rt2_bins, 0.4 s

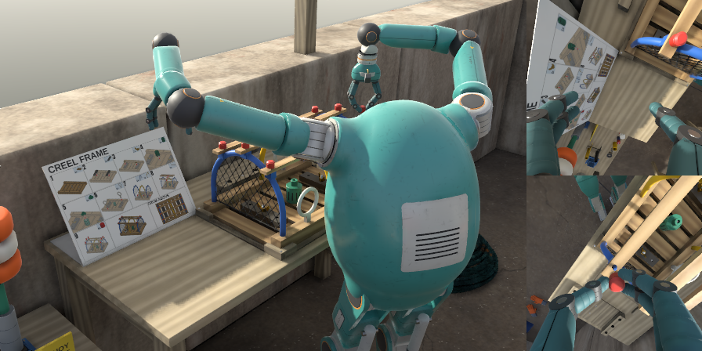R 391 -87 311, 0 0 -100, 32 95 0, 12, tips 0 -14 145, 12 13 146, -12 17 146. L 340 547 335, 0 1 -100, -63 -78 -1, 99, tips 0 59 146, 12 -58 147, -12 -58 147. Base. Camera -1252 739 955, 86 -25 -44, -28 -96 0

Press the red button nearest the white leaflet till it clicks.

0 126 126 110 134 130 130 255 128 128 128 128 128 128 128 128 128 128 128 128 128 128 128 53 128 128 128 128 128 128 128 128 128 128 128 128
